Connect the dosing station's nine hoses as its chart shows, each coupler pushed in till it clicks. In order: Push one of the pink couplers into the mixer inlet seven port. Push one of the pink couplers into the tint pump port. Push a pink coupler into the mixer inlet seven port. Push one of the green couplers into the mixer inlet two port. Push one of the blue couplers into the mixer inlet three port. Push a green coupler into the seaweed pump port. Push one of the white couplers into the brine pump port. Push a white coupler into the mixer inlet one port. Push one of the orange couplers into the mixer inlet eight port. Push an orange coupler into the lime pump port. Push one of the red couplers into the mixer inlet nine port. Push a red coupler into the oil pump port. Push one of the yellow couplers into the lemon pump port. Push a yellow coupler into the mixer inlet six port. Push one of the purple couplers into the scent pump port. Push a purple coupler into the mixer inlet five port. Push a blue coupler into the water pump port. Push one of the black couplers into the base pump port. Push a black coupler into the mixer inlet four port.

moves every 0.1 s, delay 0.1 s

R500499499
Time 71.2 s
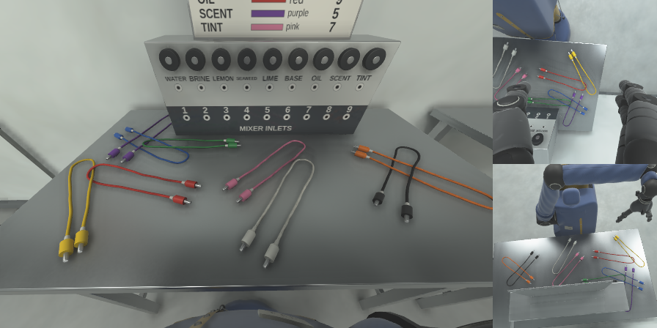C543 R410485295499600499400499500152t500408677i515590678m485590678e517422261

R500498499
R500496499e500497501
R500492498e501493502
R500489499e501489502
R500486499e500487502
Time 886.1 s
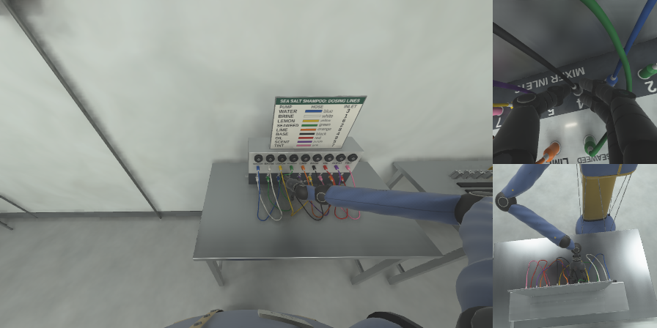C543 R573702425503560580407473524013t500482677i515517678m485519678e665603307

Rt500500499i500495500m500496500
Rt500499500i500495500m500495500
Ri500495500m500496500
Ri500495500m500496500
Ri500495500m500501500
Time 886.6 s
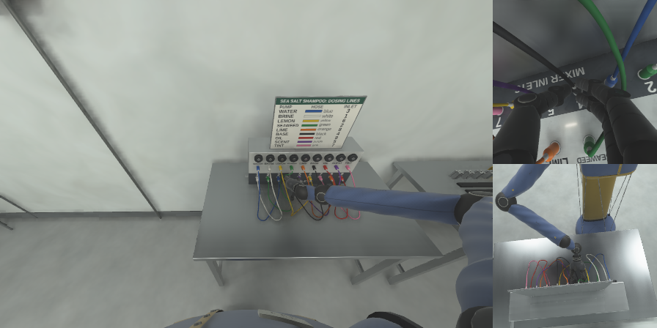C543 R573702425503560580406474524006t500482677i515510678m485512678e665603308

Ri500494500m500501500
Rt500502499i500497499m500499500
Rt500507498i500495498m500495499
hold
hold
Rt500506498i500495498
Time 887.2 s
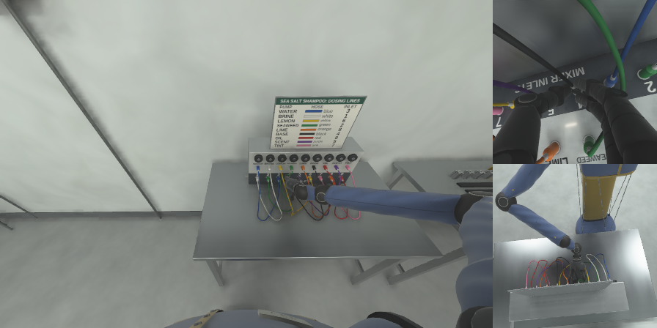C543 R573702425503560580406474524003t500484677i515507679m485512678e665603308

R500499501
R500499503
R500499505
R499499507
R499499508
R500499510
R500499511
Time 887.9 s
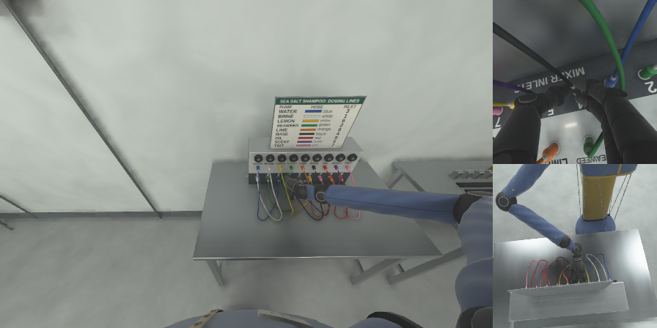C543 R573702426503560580406474524003t500483677i515507678m485512678e665603309

R500499513
hold
R500498513
hold
hold
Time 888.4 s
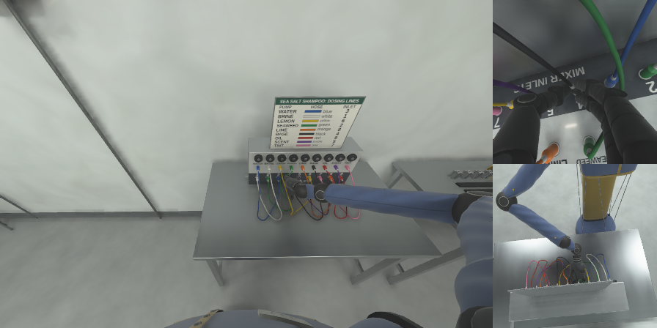C543 R573702427503561579406474524004t500482677i515506678m485512678e665603310

R499499505i500497499
R499499499t500503499i500503500m500500499e501498500
R499499497t500496499i500512500m500508499
R499498497t500492500i500515500m500512500
R499497497t500491500i500517500m500513500
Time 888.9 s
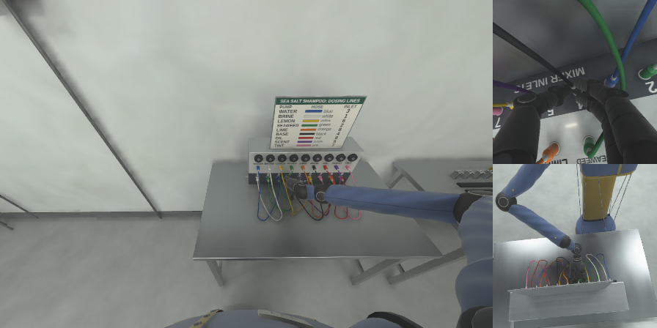C543 R573702425504560580406474524006t500482676i515509677m485513678e665603308

R499496496i500510501m500511501
R499496497t500498500m500508500
R499496498m500506500
Rm500504500
hold
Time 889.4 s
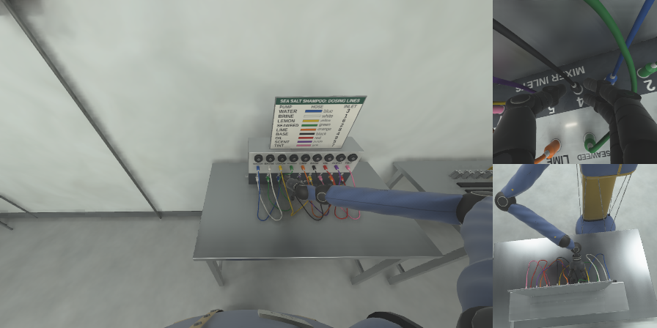C543 R573701424503560580407474524029t500474676i515525678m485527678e666602307

Rm500501500
Rm500500501
Rm500499501
R499500500
R499501502m500499500
R499501503m500499500
R499501502
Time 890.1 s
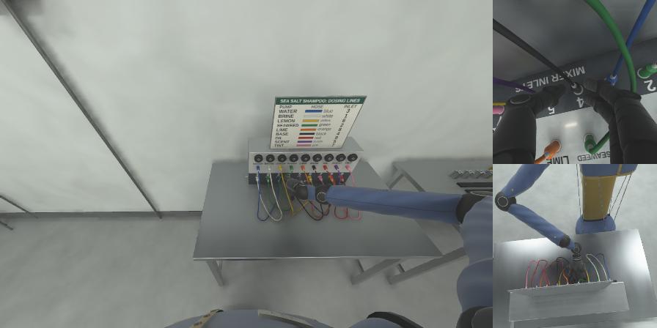C543 R573701425503560580407474524029t500474676i515525678m485526679e665602307

R499500501
hold
hold
R498498499t500504501i500494500m500494500
Rt500504501
Rt500505500i500494500m500494500
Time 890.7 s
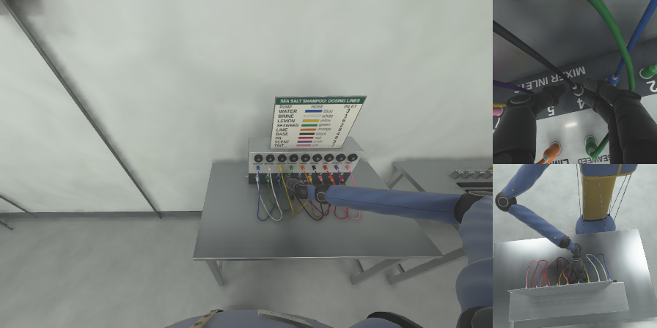C543 R573702425503560580407473524026t500475677i515524679m485523678e665603308

Rt500506500i500494500m500494500
Rt500506500i500494500m500495500
Rt500506500i500494500m500495500
Rt500501500i500494500m500495500
Rt500506497i500495498m500496498
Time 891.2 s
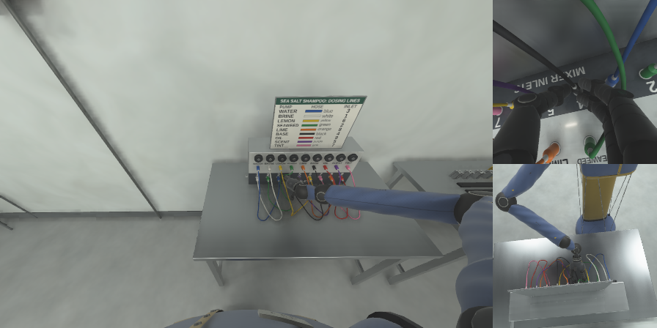C543 R573702425503560580406474524009t500482677i515515679m485514678e665603308

Rt500508497i500494498m500495498
Rm500495498
hold
hold
R499499501i500496498
R499499503
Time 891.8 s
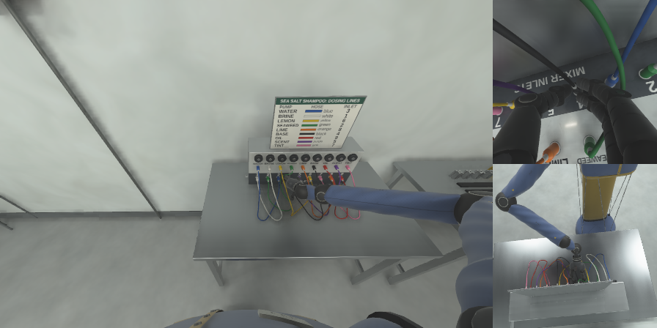C543 R573702425503560580406474524006t500484677i515512678m485514679e665603308

R499498505
R499498507
R499499509
R499499510
R499499511
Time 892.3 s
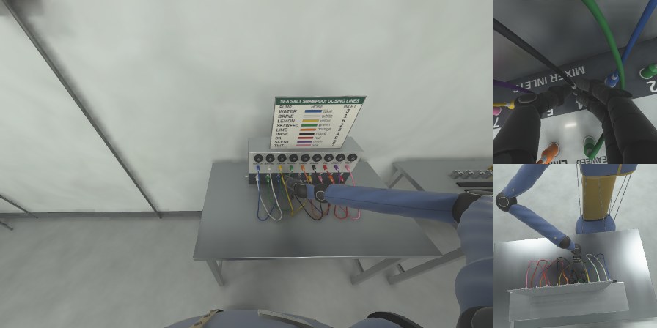C543 R573702427503560580406474524006t500483677i515512678m485513679e665603309

R499499509
R500499510
hold
hold
R500499506
R500499503t500504499i500501500m500499499
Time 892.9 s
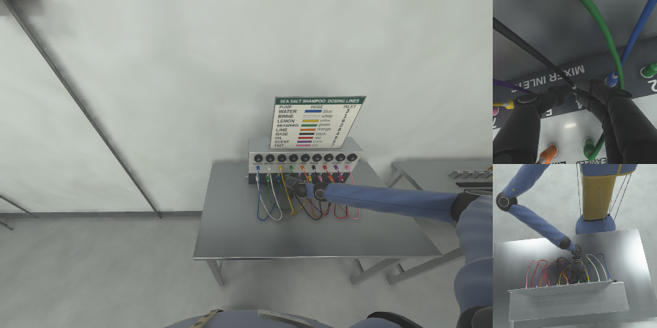C543 R573702429503561580406474524007t500483677i515511677m485513678e664603310

R499499501t500497499i500508500m500506499
R499499500t500492500i500512501m500511500
R499499499t500491500i500512501m500511500
R498498496t500493501i500508501m500511501
R498497493t500497500i500503500m500510501e501497500
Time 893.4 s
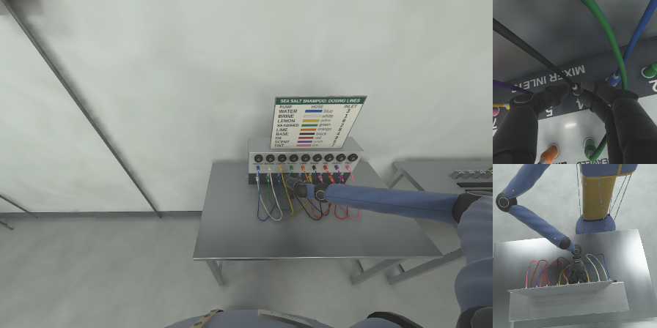C543 R573702427503560580407474524024t500475677i515523678m485521678e665603308

R498496491m500507500
R500493487m500505500
R502491482
R505489480m500501500
R507487480
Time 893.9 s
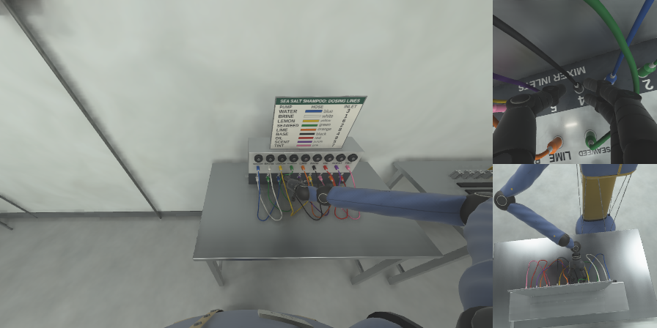C543 R574700421503560580407474524030t500473677i515525678m485529678e667601305

R509486478m500498500
R510484477e515487483
R512482475m500497500e517484481
R511480472e517485478
R509479470m500498500e517485476
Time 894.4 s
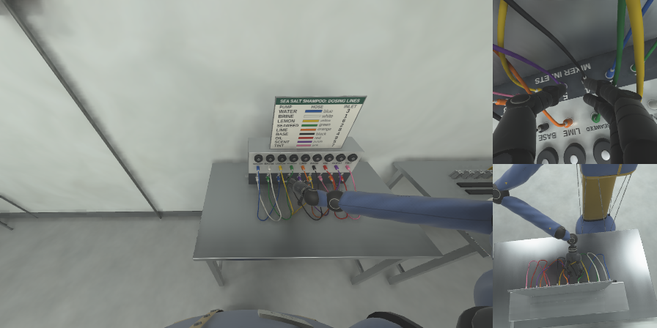C543 R579692409504560580407474524029t500473677i515525678m485527678e675595296

R509477468e517484475
R509477466e517484473
R508478463e516485471
R506480461e515486470
R505483459t500496500i500505500m500504500e514487470
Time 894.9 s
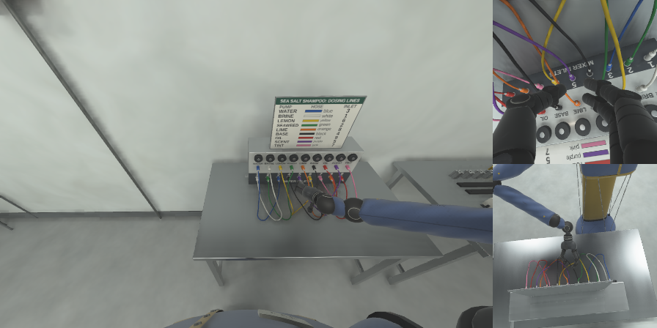C543 R584681392504560580407474524028t500473677i515525678m485525678e684587283

R505486458t500490500i500511500m500511500e512490471
R505488458e511492471
R504490459e509495473
R503491459e507496477
R503491461t500499500e506497478
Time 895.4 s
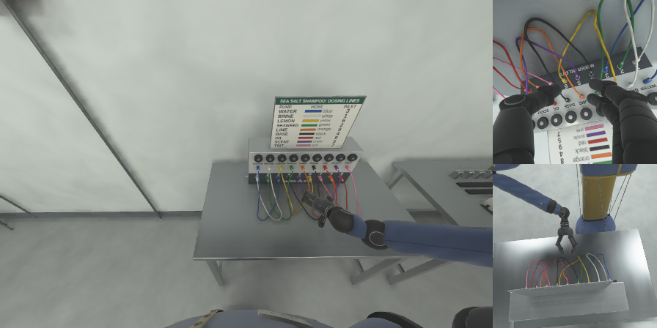C543 R587674370504561579407474524048t500464677i515535678m485535678e690582268

R503492463
R502494470
R501495478
R500497489
R499499496
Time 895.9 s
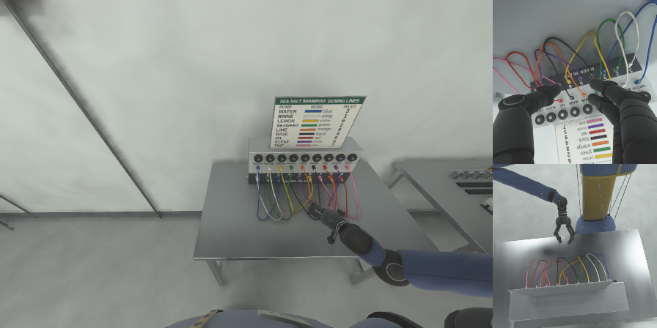C543 R589670353503561580407474524049t500463677i515535678m485536678e692582260

hold
R498499499
hold
hold
R497499497
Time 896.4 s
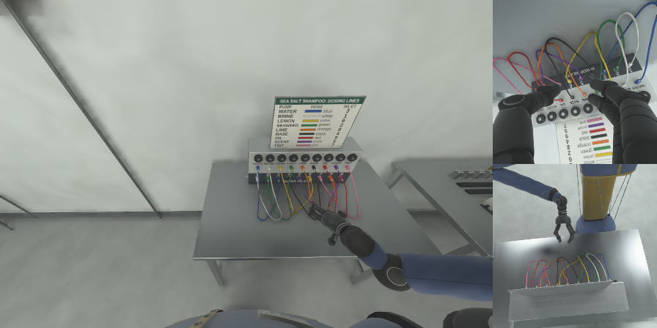C543 R589670352504560580407474524049t500463677i515535678m485536678e691583260

hold
R497499498
hold
hold
hold
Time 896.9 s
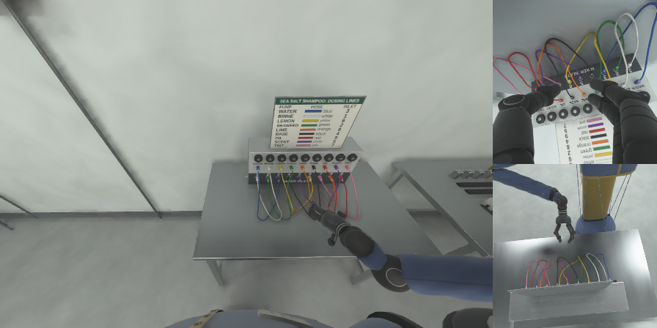C543 R589670352504560580407474524049t500463677i515535678m485536678e691584260

hold
hold
hold
hold
hold
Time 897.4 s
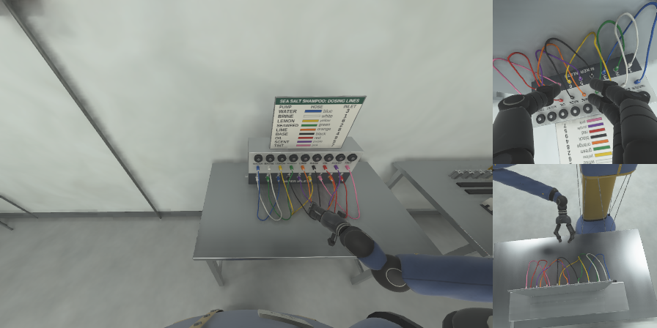C543 R589670352504560580407474524049t500463677i515535678m485536678e691584260

hold
hold
hold
hold
hold
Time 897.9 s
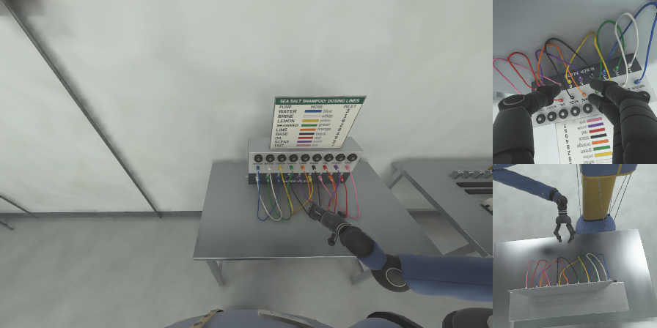C543 R589670352504560580407474524049t500463677i515535678m485536678e691584260

done
